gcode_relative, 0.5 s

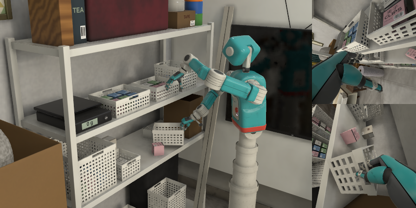R 304 -246 112, 19 -28 -94, 98 8 17, 0, tips 11 27 83, 14 36 83, 3 34 83, -8 31 81, -19 31 72. L 402 -42 429, 0 0 -100, -100 0 0, 63, tips 10 8 81, 14 -69 82, 3 -70 83, -8 -70 80, -19 -69 68. Camera 741 1716 932, -13 -94 -31, -99 14 0

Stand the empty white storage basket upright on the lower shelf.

T1 G91 G1 X60.0 Y-12.5 Z-25.1 A4.0 B-3.7 C-4.1 S0.0
